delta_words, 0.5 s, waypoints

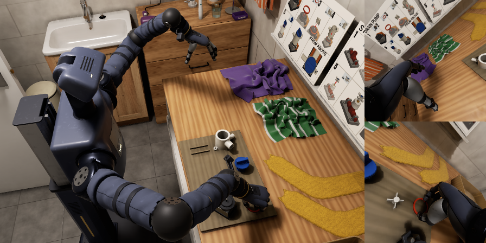R 200 1021 551, 3 100 0, 100 -3 5, 22, tips 15 20 124, 16 68 125, 6 45 63, -10 43 56, -22 42 51. L 30 761 1085, 0 100 0, -99 0 -14, 96, tips 15 12 123, 21 -106 124, 4 -106 125, -13 -107 122, -28 -104 102. Camera 1050, -4 72 69, 100 6 0

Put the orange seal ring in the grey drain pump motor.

R left 7 up 44 near 1 tipaway 0 close 15t500503500i500496500m500500500r500500500l500500500 L right 0
